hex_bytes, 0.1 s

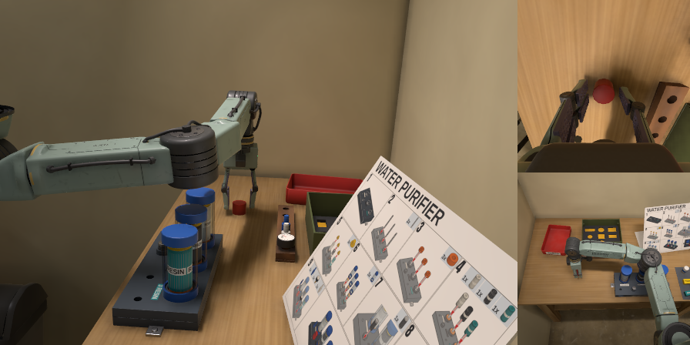R -34 425 1154, 0 100 0, 100 0 3, 52. Base. Camera 459, 1 29 96, 100 -4 0

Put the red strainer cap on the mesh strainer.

800800800800800800CAF800800800
